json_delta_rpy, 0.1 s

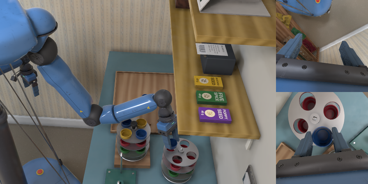R 394 -645 1028, 3 -34 -94, -100 -9 0, 49. L 181 207 906, 1 0 -100, 0 100 0, 94. Base. Camera -373 -1149 2085, 55 52 -65, 71 -70 5

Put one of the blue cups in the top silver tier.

{"right": {"position": {"x": 1.0, "y": -0.5, "z": -5.7}, "grip": 0.46}}
